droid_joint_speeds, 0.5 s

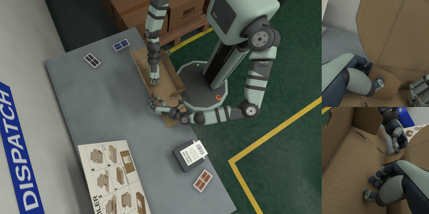R joints 114 -9 14 95 -19 5 -50, 480 30 15, 0 0 -100, 44 90 0, 18, tips 13 24 104, 18 54 105, 4 55 105, -10 55 102. L joints 37 51 120 82 9 -26 -48, 542 146 50, -4 -97 -26, -100 5 -1, 13, tips 14 -36 101, 17 -59 105, 3 -63 104, -11 -73 103. Torso joints 721. Base. Camera 691 459 977, -16 -26 -95, -89 45 3

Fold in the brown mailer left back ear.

[0.00, 0.00, 0.00, 0.00, 0.00, 0.00, 0.00, 0.69, 0.000, 0.000, 0.000, -0.001, 0.004, 0.000, 0.000, 0.000, 0.000, 0.000, 0.000, 0.000, -0.04, -0.01, -0.01, 0.06, -0.04, 0.06, -0.01, 0.76, 0.000, 0.003, -0.001, 0.000, -0.002, 0.000, 0.000, -0.003, 0.001, 0.000, 0.000, 0.000, 0.000, 0.000, 0.000, 0.000]
